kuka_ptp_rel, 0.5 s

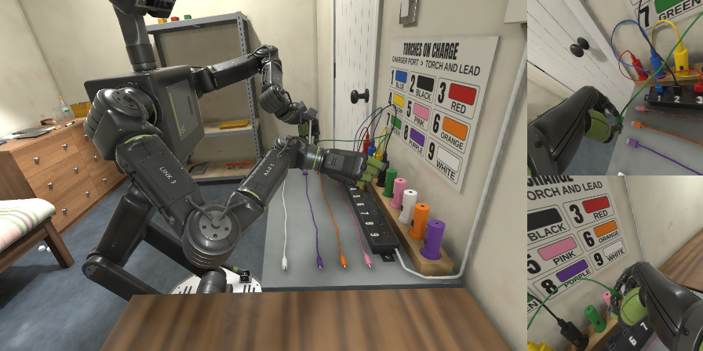R joints 46 34 -63 111 -16 -81 138, 597 -135 944, 80 37 -48, 51 -84 20, 1, tips 18 35 107, 19 57 107, 6 45 64, -10 42 57, -22 41 52. L joints 102 28 -112 120 55 -99 135, 466 141 916, 15 4 -99, -75 -64 -14, 5, tips 13 -34 124, 16 -61 125, 7 -45 64, -10 -42 57, -22 -41 52. Torso joints 383. Base. Camera 396 -733 1241, -11 89 -44, 99 7 -11

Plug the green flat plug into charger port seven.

R: PTP_REL {A1 0.07, A2 -15.54, A3 1.76, A4 -18.33, A5 -13.23, A6 1.73, A7 16.77}
R: GRIP(0.0)
R: SET_thumb({thumb_x -0.4, thumb_y 1.3, thumb_z -1.4})
R: SET_little({little_x -0.1, little_y 0.4, little_z -1.1})
L: PTP_REL {A1 -1.38, A2 6.91, A3 2.95, A4 1.11, A5 -2.44, A6 3.48, A7 7.57}
L: GRIP(0.0)
